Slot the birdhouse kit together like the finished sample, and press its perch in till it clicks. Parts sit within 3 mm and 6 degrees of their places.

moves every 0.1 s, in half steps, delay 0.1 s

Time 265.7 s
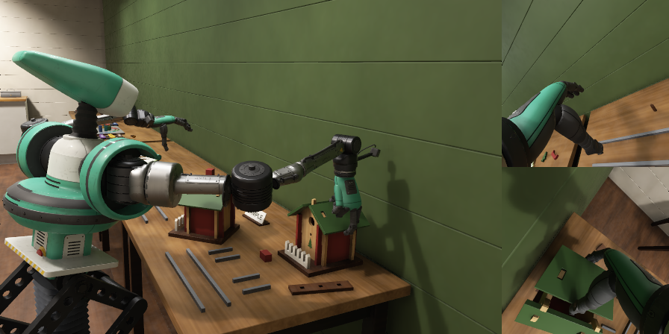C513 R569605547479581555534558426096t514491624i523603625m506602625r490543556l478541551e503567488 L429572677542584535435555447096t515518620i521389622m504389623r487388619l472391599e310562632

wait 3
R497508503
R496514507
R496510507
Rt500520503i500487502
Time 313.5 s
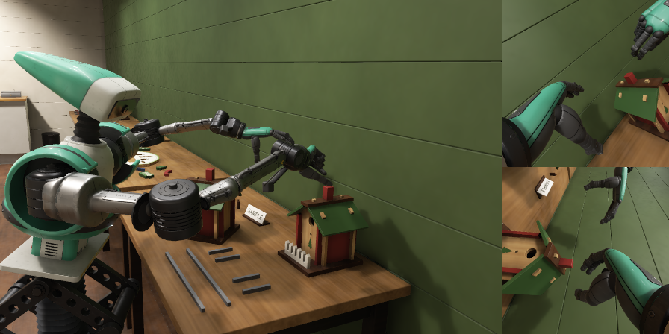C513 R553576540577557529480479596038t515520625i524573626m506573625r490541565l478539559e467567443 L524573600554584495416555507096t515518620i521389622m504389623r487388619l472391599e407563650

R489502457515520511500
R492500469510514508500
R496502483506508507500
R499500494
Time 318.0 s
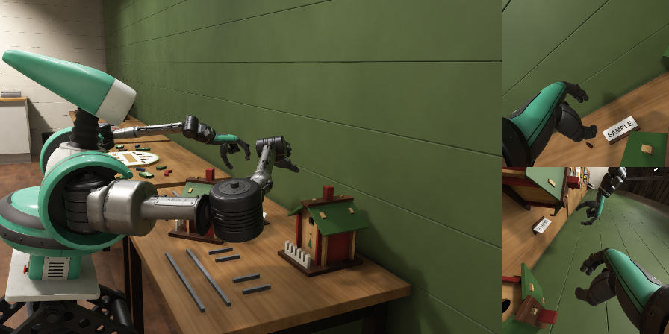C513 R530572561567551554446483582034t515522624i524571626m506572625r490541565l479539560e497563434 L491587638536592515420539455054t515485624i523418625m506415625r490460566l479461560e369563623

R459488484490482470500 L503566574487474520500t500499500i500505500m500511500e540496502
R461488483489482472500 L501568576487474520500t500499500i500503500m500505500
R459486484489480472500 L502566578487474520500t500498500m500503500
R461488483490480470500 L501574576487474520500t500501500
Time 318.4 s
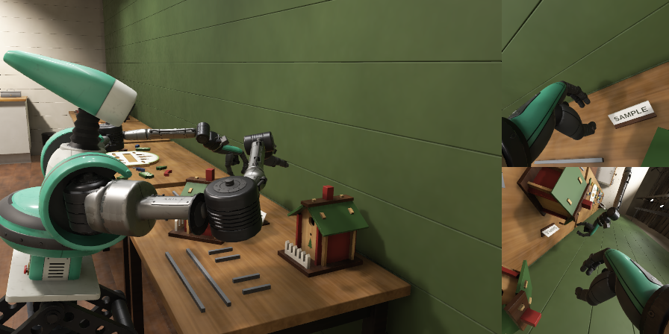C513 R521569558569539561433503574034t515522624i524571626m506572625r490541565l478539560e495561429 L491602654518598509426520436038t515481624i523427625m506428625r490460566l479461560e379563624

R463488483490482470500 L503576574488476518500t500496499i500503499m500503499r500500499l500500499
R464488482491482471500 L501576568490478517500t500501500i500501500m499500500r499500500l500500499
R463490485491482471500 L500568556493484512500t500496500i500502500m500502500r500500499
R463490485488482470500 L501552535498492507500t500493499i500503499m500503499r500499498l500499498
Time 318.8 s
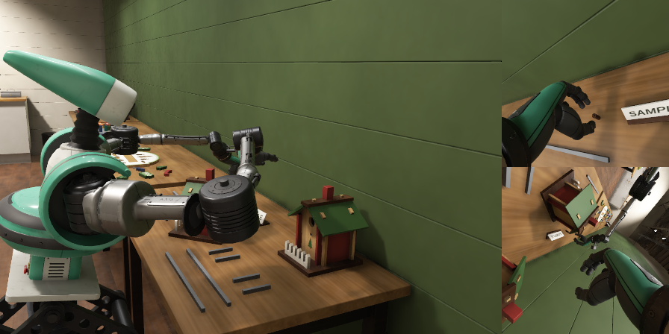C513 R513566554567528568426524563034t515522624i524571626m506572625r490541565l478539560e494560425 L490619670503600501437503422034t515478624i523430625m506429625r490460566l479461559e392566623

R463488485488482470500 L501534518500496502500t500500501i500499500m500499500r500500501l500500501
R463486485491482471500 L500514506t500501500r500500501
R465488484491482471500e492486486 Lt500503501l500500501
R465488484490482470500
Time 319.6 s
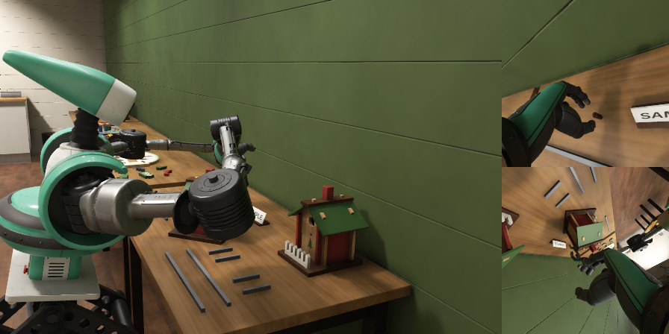C513 R497561548554512583432564535034t515522624i524571626m506572625r490541565l478539560e491556420 L490627675500600500441500420034t515477624i523429625m506428625r490460566l478461559e398569621

R465488486490482470500
R465488486491482471500
R467488486491482471500
R469488485490482470500
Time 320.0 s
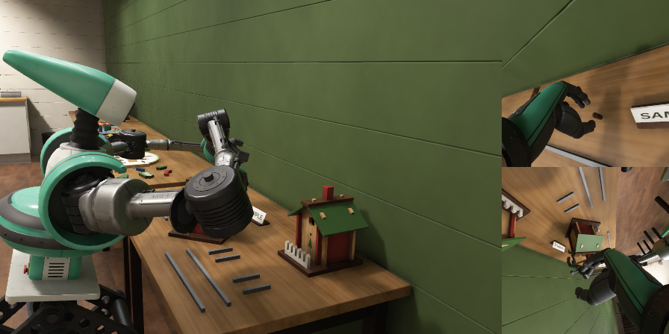C513 R489558545545506589445580522034t515522624i524571626m506572625r490541565l478539560e490554418 L490627675500600500441500420034t515477624i523429625m506428625r490460566l478461559e398569621

R467488486490482470500e492484494
R470486487491482471500
R472488489490484476500
R479492491494490483500
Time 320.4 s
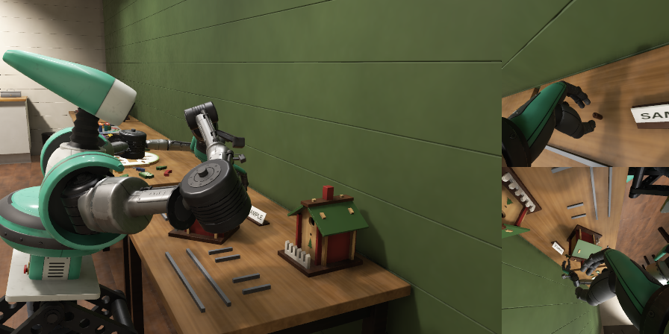C513 R482556542533504594462592509034t515522624i524571626m506572625r490541565l478539560e488552417 L490627675500600500441500420034t515477624i523429625m506428625r490460566l478461559e398569621

R488496495497494488500
hold
hold
hold
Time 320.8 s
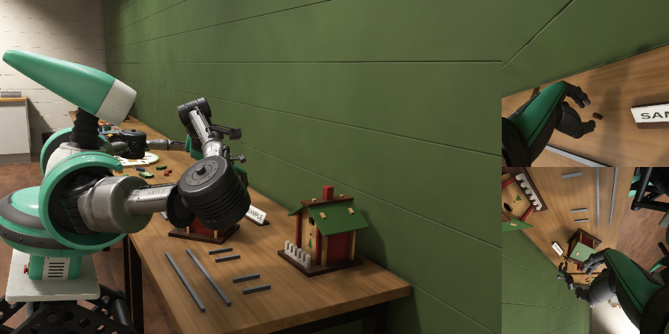C513 R479555541528504596471596504034t515522624i524571626m506572625r490541565l478539560e488551417 L490627675500600500441500420034t515477624i523429625m506428625r490460566l478461559e398569621

R498498500 L500518502
L499536504
L499540504
L500534502
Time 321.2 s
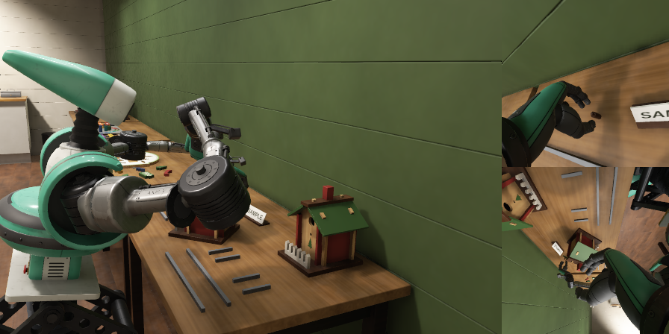C513 R479554541528504596471596504034t515522624i524571626m506572625r490541565l478539560e488550417 L490631675500600500441500420034t515477624i523429625m506428625r490460566l478461559e398570621

L500528500
L500524500
L498514500
hold
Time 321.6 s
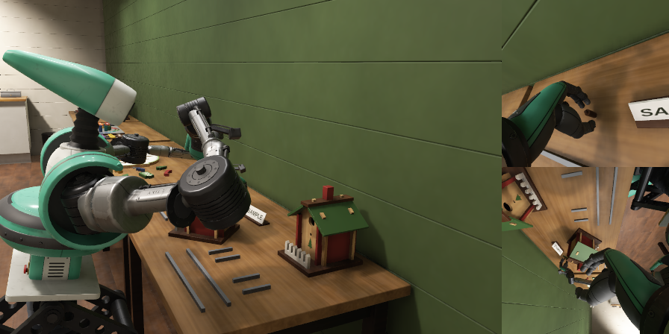C513 R479554541528504596471596504034t515522624i524571626m506572625r490541565l478539560e488550417 L490637676500600500441500420034t515477624i523429625m506428625r490460566l478461559e399573621

hold
hold
Lt500494500i500505500m500504500
hold
Lt500494500m500504500
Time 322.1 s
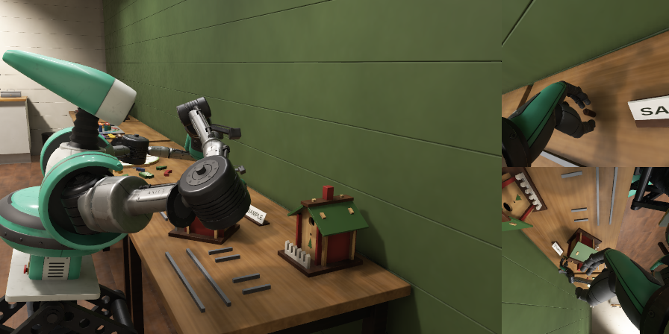C513 R479554541528504596471596504034t515522624i524571626m506572625r490541565l478539560e488550417 L490638676500600500441500420030t515475625i523431625m506430625r490460566l478461559e399573621

Lt500495500i500505500m500504500
Lt500496500i500505500m500504500
Lt500496500i500505500m500504500
Lt500495500i500505500m500504500
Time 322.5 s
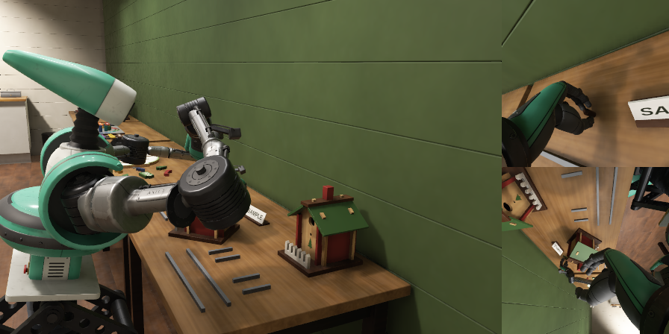C513 R479554541528504596471596504034t515522624i524571626m506572625r490541565l478539560e488550417 L490638676500600500441500420018t515469625i523437625m506435625r490460566l478461559e399573621

Lt500495500i500505500m500504500
Lt500495500i500505500m500504500
Lt500500499i500501500m500504500
L500500500t500500499m500504500
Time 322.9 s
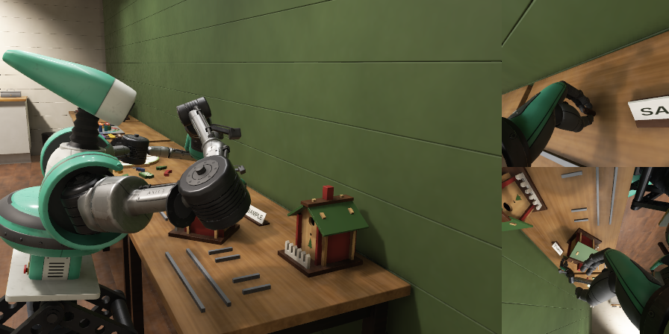C513 R479554541528504596471596504034t515522624i524571626m506572625r490541565l478539560e488550417 L490638676500600500441500420010t515465625i524441626m506440625r490460566l478461559e399573621

Li500500499m500504500
Lm500505500
Lt500501500m500505500
Lm500505500
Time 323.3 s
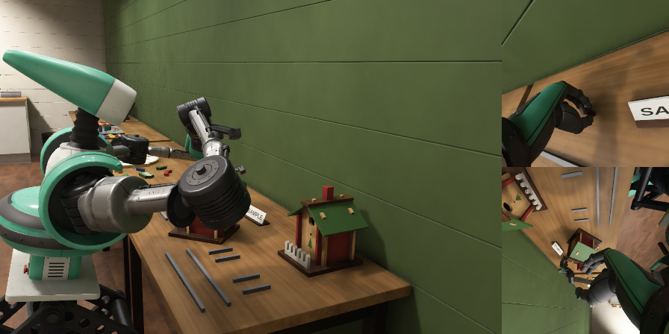C513 R479554541528504596471596504034t515522624i524571626m506572625r490541565l478539560e488550417 L490638676500600500441500420008t515466624i524440625m506445625r490460566l478461559e399573621

Lt500498500i500501500m500500499
Lt501492498i499503499m500501498r500499498l501500499
Lt501493498m500500499r500500497l501500497
Lt501495499
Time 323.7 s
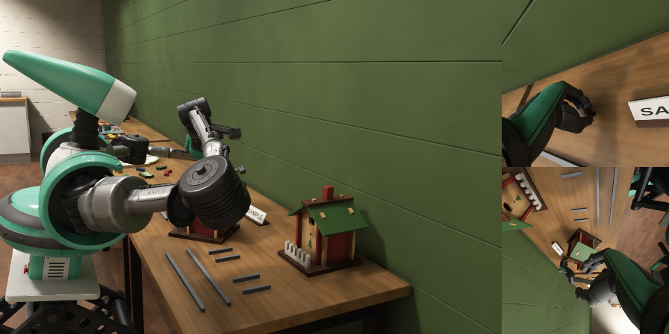C513 R479554541528504596471596504034t515522624i524571626m506572625r490541565l478539560e488550417 L490638676500600500441500420006t515465624i524441625m506447624r490460565l479461559e399573620

Li499505499m500501500r500500497
Lt501495499r500500497l500500498
Lt501493498i499506498m500502499l500500498
Lr500500497l500499498
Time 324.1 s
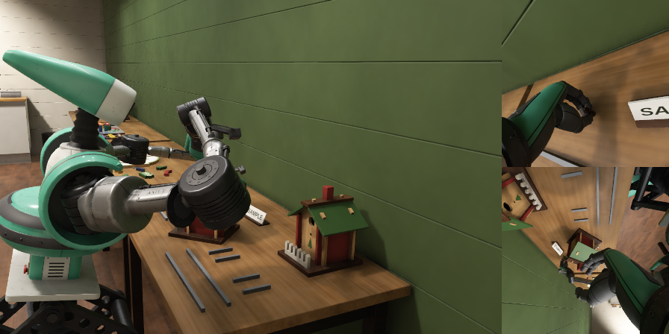C513 R479554541528504596471596504034t515522624i524571626m506572625r490541565l478539560e488550417 L490638676500600500441500420005t515464624i523441626m506448624r490460561l479460556e399573620

Lt501492498i499506498m500503499l501499498
Lr500499497l501499498
L500496500t501491497l500499498
L500492500i499508498
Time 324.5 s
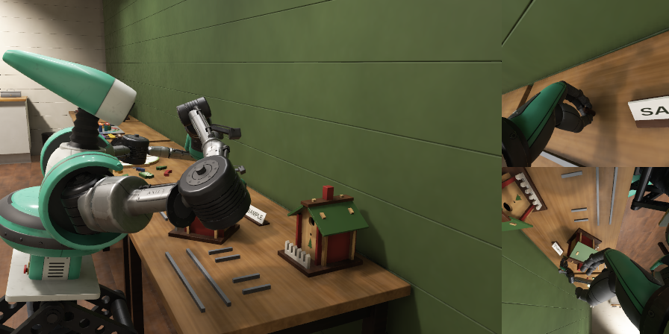C513 R479554541528504596471596504034t515522624i524571626m506572625r490541565l478539560e488550417 L490638676500600500441500420003t515463624i524441625m506450624r490459558l479459553e399573620

L500484500r499499498l500499498
L500476498l500499499e499484502
L499464494t502491498i498509497r500499499
L498446486r500498499
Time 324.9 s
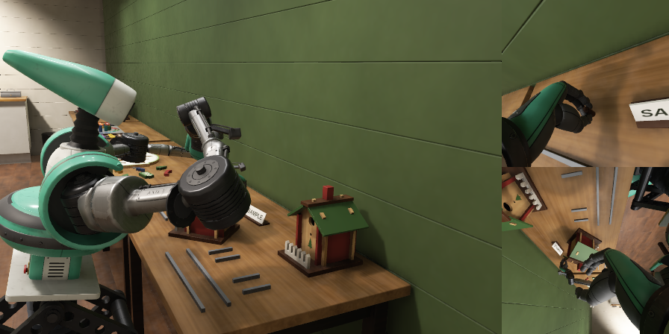C513 R479554541528504596471596504034t515522624i524571626m506572625r490541565l478539560e488550417 L490634676500600500441500420003t514463624i524441626m506450623r490459556l478458551e399571621

L498432469498502500500t503490497
L498420451494502501500i498510497m500502500
L496418437488502501500t503489496m500503499
L497420431482502501500
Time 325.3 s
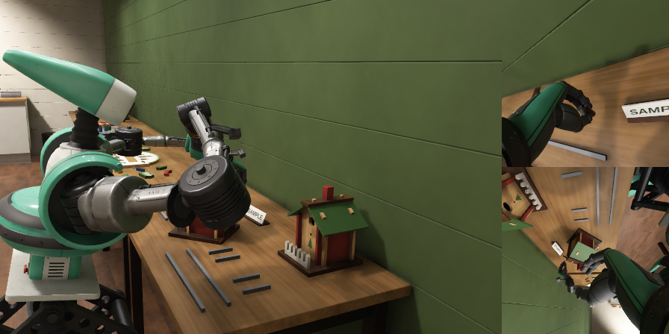C513 R479554541528504596471596504034t515522624i524571626m506572625r490541565l478539560e488550417 L490619668500600497440498420002t514463624i524441626m506450624r490457556l478458551e394566622

L495428425478504502500e486474502
L496432422472506503500i498511496m500501499e496472499
L495434419468506504500
L497436416466508505500
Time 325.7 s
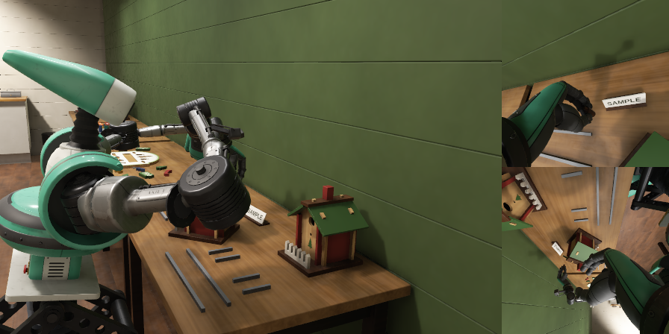C513 R479554541528504596471596504034t515522624i524571626m506572625r490541565l478539560e488550417 L489604651499598480438484423002t514463624i524441626m506451623r490457556l478458551e391561622

L497440416464508505500
L497444416464508503500
L497446416462508504500
L495448419462508504500
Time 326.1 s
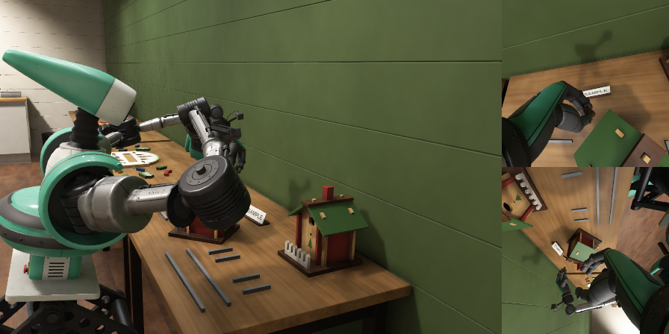C513 R479554541528504596471596504034t515522624i524571626m506572625r490541565l478539560e488550417 L488591632495590456434464434002t514463624i524441626m506451623r490457556l478458551e392558622

L496450420462506504500
L498454420462506504500e514492497
L498458420462508504500e514490497
L498460422462508504500
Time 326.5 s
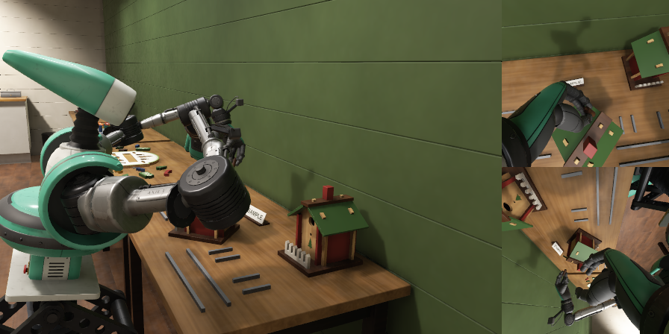C513 R479555541528504596471596504034t515522624i524571626m506572625r490541565l478539560e488550417 L487580614490575434433446449002t514463624i524441626m506451623r490457556l478458551e394556621

L496460422462508504500
L496462422462508504500
L496464422462508506500
L497464424462506506500t504489497i498511496m500500501
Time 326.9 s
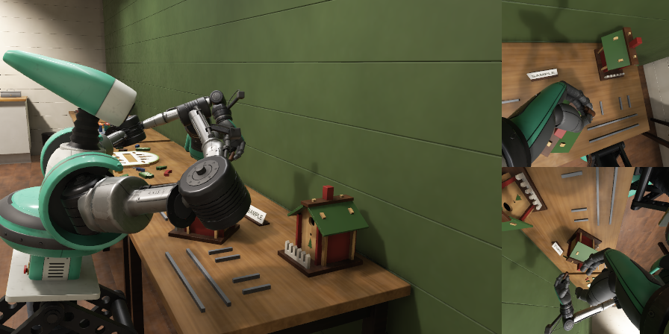C513 R479554541528504596471596504034t515522624i524571626m506572625r490541565l478539560e488551417 L486571597484554417432433470002t514463624i524441626m506451623r490457556l478458551e396557621

L497466424462506504500
L497468426464506503500
L497470426464508503500e504510499
L497470426464508503500e504510499
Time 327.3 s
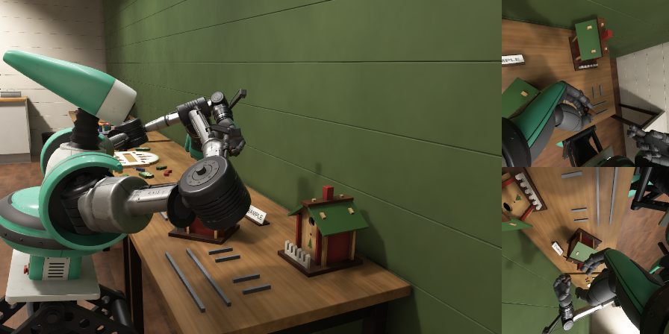C513 R479554541528504596471596504034t515522624i524571626m506572625r490541565l478539560e488551417 L485563580479529407433426492002t515463624i524441626m506451624r490457556l478458551e398559621

L497474426464506503500e508516500
L497478431464506503500e506520500
L497482441469506502500
L497488457478504502500
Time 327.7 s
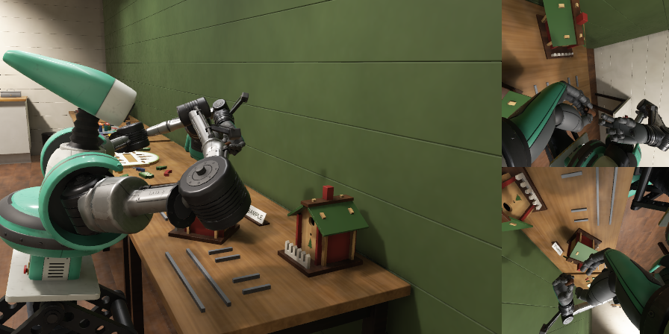C513 R479555541528504596471596504034t515522624i524571626m506572625r490541565l478539560e488551417 L484557564473503404435426516002t515463624i524441626m506451624r490457556l478458551e399562621

L499496473486502502500
hold
L500500498
hold
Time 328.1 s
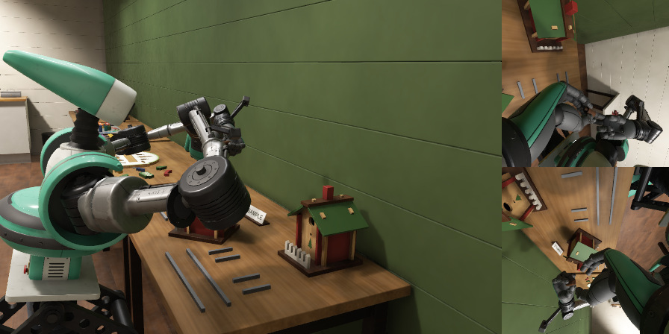C513 R479554541528504596471596504034t515522624i524571626m506572625r490541565l478539560e488551417 L484555559472495404436427523002t515463624i524441626m506451624r490457556l478458551e400565621

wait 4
R504500517498506500500
R507502535496510501500
R508504546496512501500
R512504546496512501500
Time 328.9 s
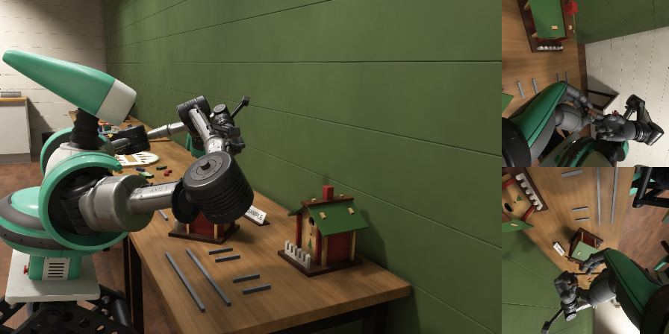C513 R480555544532505595471596504034t515522624i524571626m506572625r490541565l478539560e490549422 L484555559472495404436427523002t515463624i524441626m506451624r490457556l478458551e400565621

R512502538e507480544
R509500529500502500500
R506500515 Li497512495m500501499
R501500504
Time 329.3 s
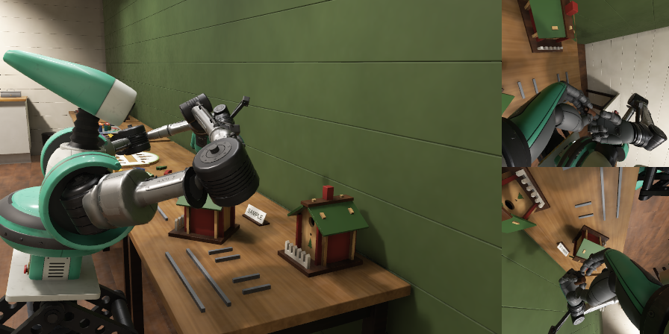C513 R482555553537507593471596504034t515522624i524571626m506572625r490541565l478539560e492545431 L484555559472495404436427523002t515463624i524441626m506451624r490457556l478458551e400565621

hold
hold
hold
Rt500503500i500497500m500498500 Li498511496m500499500
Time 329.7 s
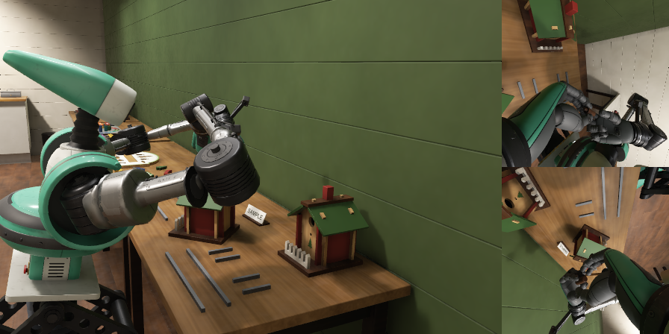C513 R483555553537507593471595504034t515522624i524571626m506572625r490541565l478539560e492545432 L484555559472495404436427523002t515463624i523441626m506452623r490457556l478458551e400565621

Rt500505500i500495500m500495500
Ri500494500
Rt500504500i500494500m500495500
Rt500504500i500494500m500495500
Rt500504500i500494500m500495500
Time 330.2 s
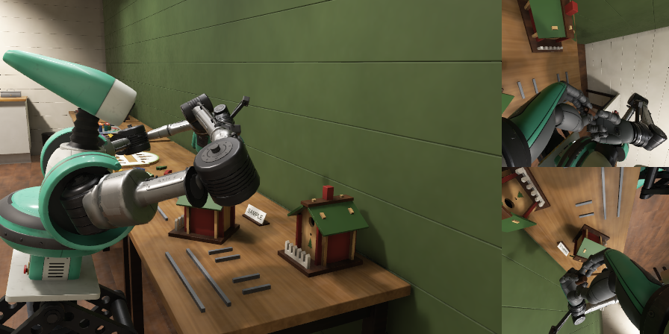C513 R483555553537507593471595504023t515527624i524565626m506567625r490541565l478539560e492545431 L484555559472495404436427523002t515463624i523441626m506451623r490457556l478458551e400565621

Rt500504500i500494500m500494500
Rt500504500i500494500m500494499
Rt500504500i500494500m500493499
Rt500504500i500494500m500492499
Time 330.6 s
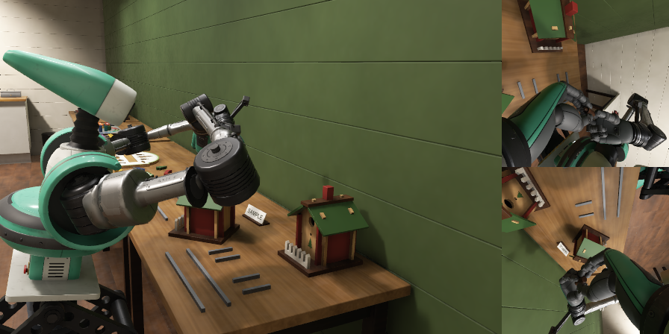C513 R482556553537507593471595504014t515532624i524558626m506564627r490541565l478539560e492545431 L484555559472495404436427523002t515463624i523441626m506451623r490457556l478458551e400565621

Rt500499500i500494500
Rt500499500i500499499m500491498
Rm500490498
Rm500490498
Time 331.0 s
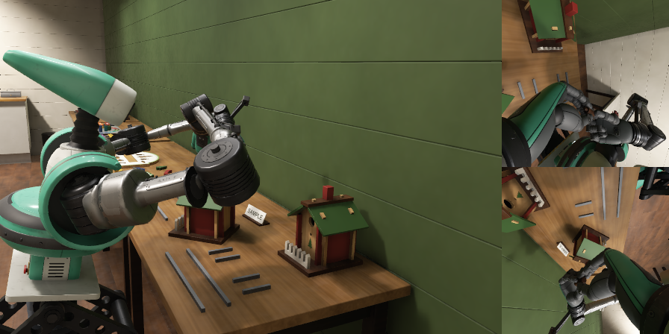C513 R482556553536507593470595504011t515532625i524554627m506562628r490541565l478539560e492545431 L485555560472495404435427523002t515463624i523441626m506451623r490457556l478458551e400564621

Rm500490498 Li498512496m500498502
Rt500505499i499498500m500493497
Rt500511497i499495499m499490495r500500499l500500498
Rt501517495i498492497m499487493r500500497l501500497
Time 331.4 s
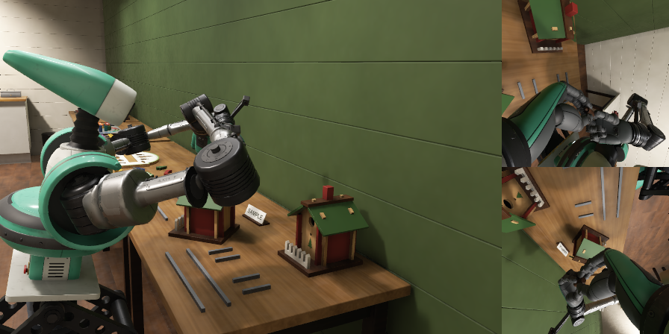C513 R482556553536508593470595504011t515532625i524555626m507561629r490541565l478539560e492545431 L485555560472495404435427523002t515463624i524441626m506452623r490457556l478458551e400564620

Rt501518494i498491496m499485493
Ri498491496m499484492r500500497l501501497
Rm499485493r500500497
Rt502517494l500500498
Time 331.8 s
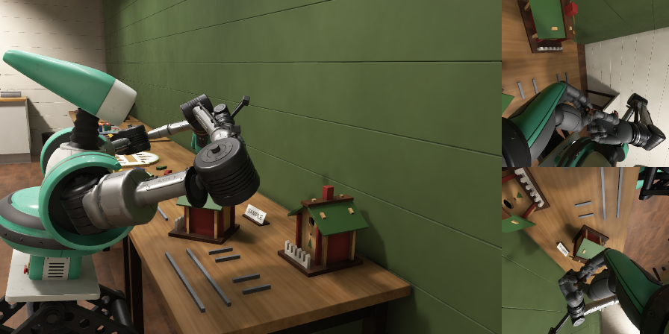C513 R482556553536508593470595504007t515535624i524553625m506561628r490541563l479539557e492545431 L485555560472495404435427523002t514463624i524441626m506452623r490457556l478458551e400564620

Rr500501497l500500498
Rl500500498 Lt503491497i499509497
Rr500501497l500501498 Lt501497499i500503499m500499500
Rr500501497l500501498 Lt500501500i500499500
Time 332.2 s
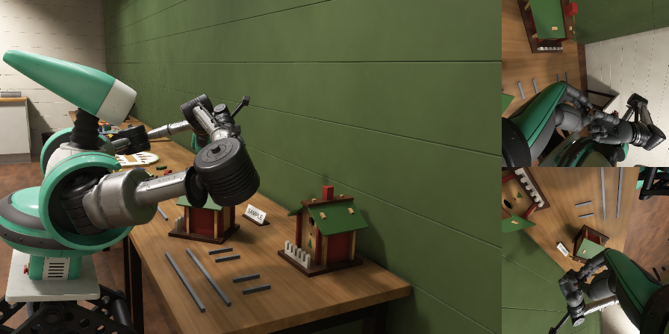C513 R482556553536508593470595504006t515536624i524552625m506562628r490541559l479540554e492545431 L485555560472495404435427523002t514463624i524441626m506452623r490457556l478458551e400564620

Rl500501498 Lt500501500i499498500m500498500
Rr500501498 Lt500502500i499498500m500497501
Rr500501499l500501499 Lt500502500i499498500m500496501
Lt500505500i500495500m500489502r500501501l500501501
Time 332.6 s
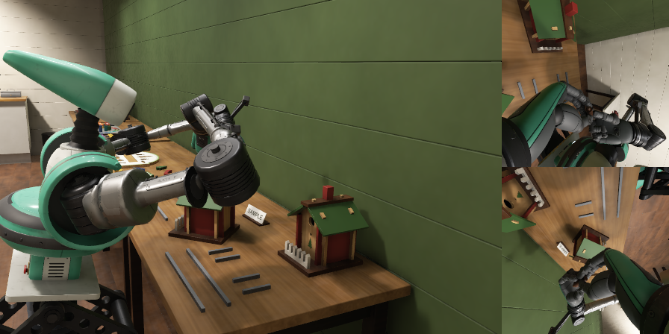C513 R482556553536507593470595504003t514538623i524552625m506562628r490542556l478541551e492545431 L485555560472495404435427523005t514465624i524439626m506452622r490457556l478458551e400565621

Lt501508500i500491499m500480503r500501502l500500503
Rt502512496 Lt501506500m500476504r500502506l500501504
Li500496499m500475505r500501504l501502506
Li500501500m500476506r500503504l500502503
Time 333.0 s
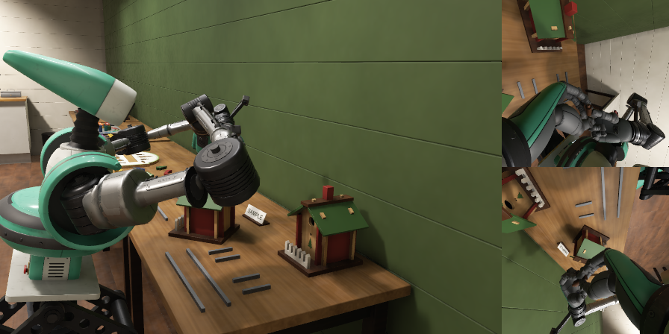C513 R483556553537508593470595504002t514540622i524551624m506563629r490543556l478542551e492545431 L484555560472495404435427523019t515472624i524431625m506445620r490458558l478458554e400564621

Li500503500m500488503r500502503l500501502
Rt501507498i500502501m500488495 Lm500505500r500501503l500500502
Lm500510499r500500502
Lm500509499r500500502
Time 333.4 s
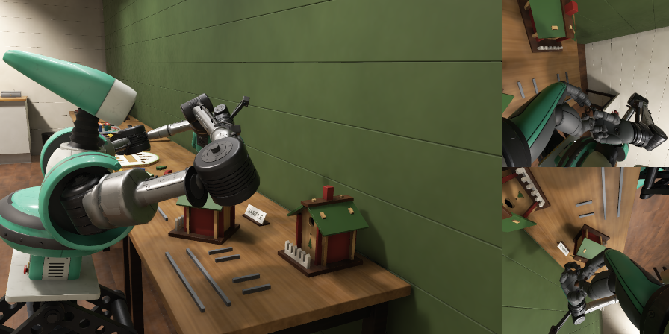C513 R483555553537507593471595504000t515540623i523547623m506560627r490543556l478542551e492545431 L484555559472495404436427523029t515473624i524433625m506425626r490461563l478460557e400565621

Rt501508497i500503501 Lr500499502
L500500502l501501501e502508500
L505500519e508514498
L512502538e515514496
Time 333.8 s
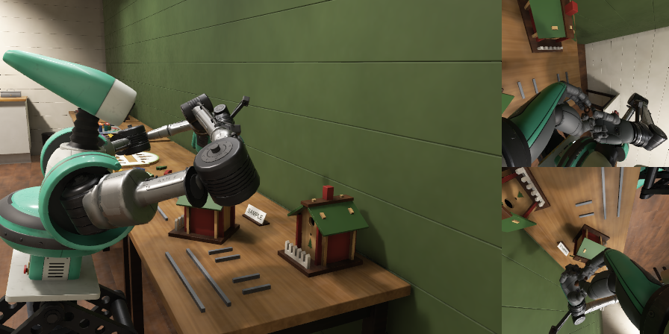C513 R483555553537507593471595504000t514540623i523548623m506561628r490543556l478542551e492545431 L484555560472495404435427523025t515473624i524433625m506433625r490460566l478460559e400565620

L522502554502500500500e523510492
R502502500500502500500 L532504562503502497500e536498487
R508514498505506503500 L544504542509506485500
R517532494508510508500 L552504516514510476500
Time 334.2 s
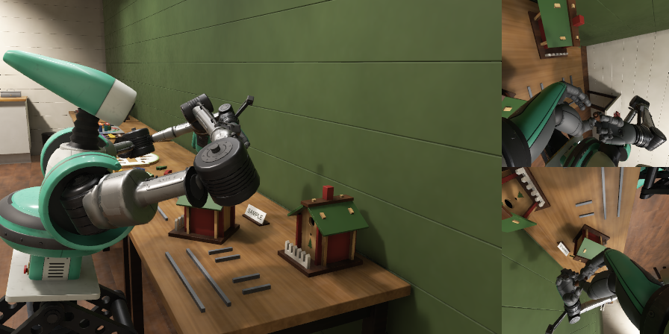C513 R483556553537507593471595505000t514540623i523548623m506561628r490543556l478542551e492545431 L489556570471496404435427522025t515473624i524433625m506433625r490460566l479461560e405567619

R528550489514516513500 L551502497520512472500
R538562488517522516500i501504502 L546502492522512472500
R541568490519522518500 L541502491520512472500
R541570491519522518500 L539502492520512472500
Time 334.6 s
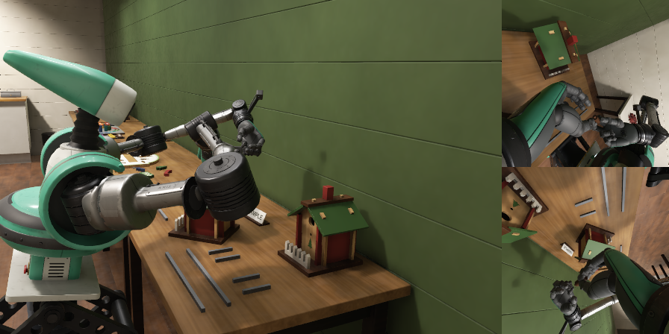C513 R489565552547502588464592517000t514540623i523548623m506561628r490543556l478542551e493552427 L499558572464515408424438519025t515473624i524433625m506433625r490460566l479461560e417564612

R543574491519524518500 L539502490520512472500
R545574489519524518500 L538502488520512472500
R545574489519522518500t501509497m500487494 L536502489519512470500
R545574489519524516500t501508497 L534504487521512470500
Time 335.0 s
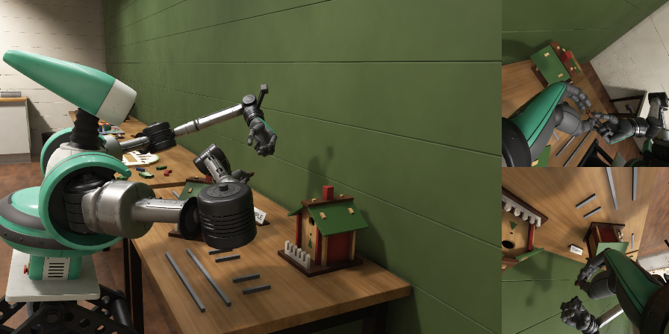C513 R499581549562498578456582537000t514540623i523548623m506561628r490543556l478542551e493563422 L508559571461536415414452519025t515473624i524433625m506433625r490460566l479461560e426559605

R546576488519524516500 L532504488522512472500
R548576488519524518500 L529506486520512472500
R553576488519524518500t501510496i501503501m500486494 L529506484520512472500
R556578492519522516500t501512495i500502501m500485493 L527506485520512472500
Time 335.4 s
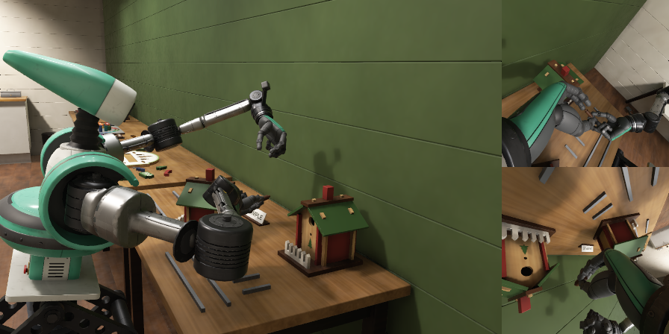C513 R509597547575497566454569556000t514540623i523548623m506561628r490543556l478542551e491577420 L515561568463556426408468522025t515473624i524433625m506433625r490460566l479461560e432556599

R559578495519522516500t501510496i501503501m499486493 L528506487520512472500e509484485
R562576499518520514500t501512495i500503501m499485493 L528506487520512472500
R565568502513516511500 L528506487519512470500
R565558504508512508500i500502501m500485493 L529508486519512470500
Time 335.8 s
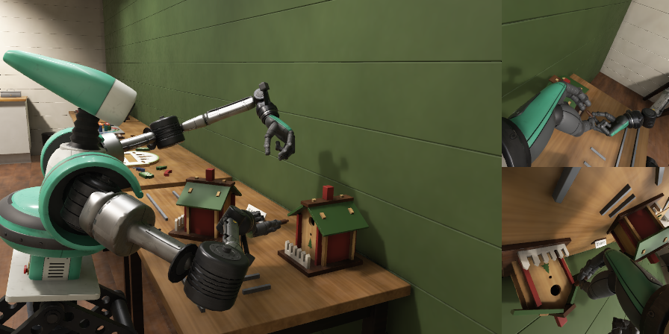C513 R523614545585499552457555572000t514541622i523548623m505561628r490543556l478542551e488590420 L521563566470573439405484527025t515473624i524433625m506433625r490460566l479461560e434553595

R554538509505506505500 L529508486520512472500
R540518510 L529506486520512472500
R520504507t501509497i501503502m500486494 L529506486520512472500
Rt500507498m500487495 L532508488520512472500
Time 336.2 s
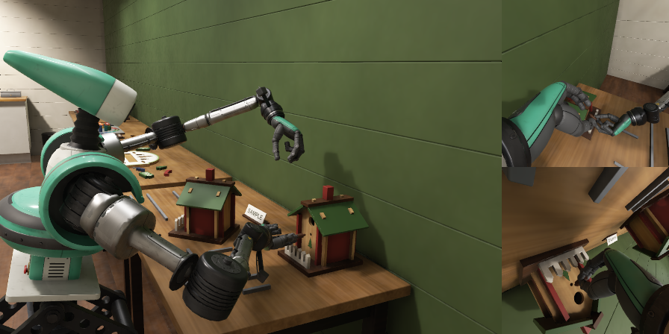C513 R534623547588500548459550576000t514541622i523548624m506561628r490543556l478542551e488596425 L528566564482586453406500535025t515473624i524433625m506433625r490460566l479461560e436553593

Rm500487494 L532510488520512472500
Ri500503500 L534510487520512472500
R500500500 L534512487517512471500
L534514487517512471500e501500498
